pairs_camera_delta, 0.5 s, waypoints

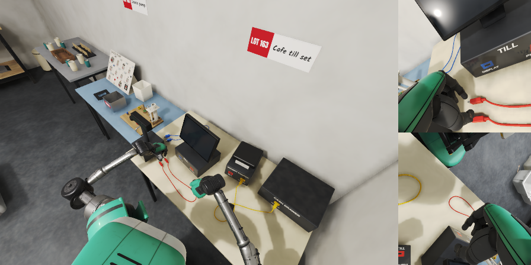R 32 236 816, 25 -10 96, -72 65 25, 17, tips 15 24 124, 15 70 125, 6 44 74, -10 40 66, -22 39 60. L -221 151 1083, 0 69 73, -51 63 -59, 13, tips 15 -27 124, 15 -66 125, 6 -44 74, -10 -41 66, -21 -39 60. Base. Camera 963, 2 -68 -74

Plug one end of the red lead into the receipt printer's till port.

R: position x=+0 y=+0 z=+0 grip=+1 thumb thumb_x=+0 thumb_y=+1 thumb_z=+0 index index_x=+0 index_y=+0 index_z=+0 middle middle_x=+0 middle_y=+0 middle_z=+0 ring ring_x=+0 ring_y=+0 ring_z=+0 little little_x=+0 little_y=+0 little_z=+0 | L: position x=+8 y=+11 z=+34 rotation rx=+0.3 ry=+0.0 rz=+0.7 thumb thumb_x=+0 thumb_y=-1 thumb_z=+0 index index_x=+0 index_y=+1 index_z=+0 middle middle_x=+0 middle_y=+0 middle_z=+0 little little_x=+0 little_y=+0 little_z=+0 | base forward=+0 left=+0 turn_left=+0.0
